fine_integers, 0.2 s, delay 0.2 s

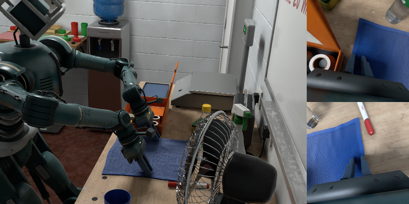R 542 -214 898, 50 2 -87, 3 -100 -1, 18. L 537 38 898, 51 1 -86, 1 -100 0, 19. Base. Camera 685 -1337 1612, -11 92 -38, 99 14 4
54158,-21400,89820,-30216,-354,-8026,1815,53717,3788,89790,-30258,-188,-8274,1873,0,0,0

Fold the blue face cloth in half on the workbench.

54162,-20814,89526,-30259,-257,-8021,435,53691,3210,89299,-30219,-145,-8090,557,0,5,0
